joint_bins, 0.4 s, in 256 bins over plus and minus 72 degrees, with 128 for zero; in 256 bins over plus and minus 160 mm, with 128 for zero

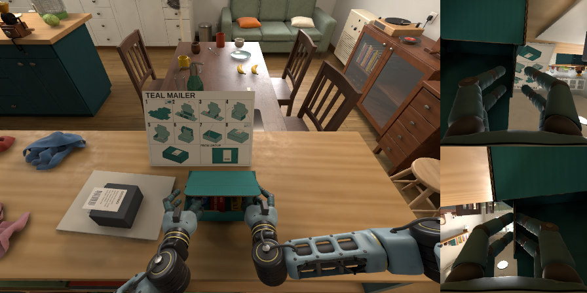R joints 48 40 -105 120 -30 -88 21, 448 -110 118, 93 -3 -36, 6 99 8, 0, tips 19 -4 130, 19 7 130, -19 7 130, -19 -5 130. L joints -14 26 -46 125 -54 -58 -19, 426 101 133, 94 1 -35, -2 100 -5, 29, tips 18 24 131, 19 -21 131, -19 -21 131, -19 22 131. Torso joints 811. Base. Head 0 47. Camera 132 0 671, 68 0 -73, 0 -100 0

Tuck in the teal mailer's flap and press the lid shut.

128 128 128 128 128 128 128 0 128 128 128 128 128 128 128 128 128 128 128 128 132 181 152 144 201 154 124 221 128 140 129 128 113 129 128 113 129 128 141 129 128 128 128 128 128 128
